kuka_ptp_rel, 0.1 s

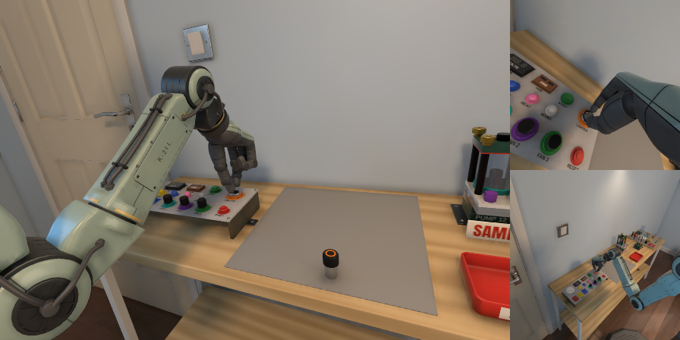R joints -14 10 119 7 -93 -9, 570 165 83, 0 0 -100, 90 43 0, 3, tips 20 40 149, 22 70 151, 8 53 89, -13 49 80. Torso joints 588. Camera 244 -345 333, 57 74 -35, 76 -64 -12

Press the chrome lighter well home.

PTP_REL {A1 -0.01, A2 -0.06, A3 -0.07, A4 -0.01, A5 0.14, A6 -0.01}
GRIP(0.5)
SET_index({index_x -0.3, index_y 1.1, index_z 0.1})
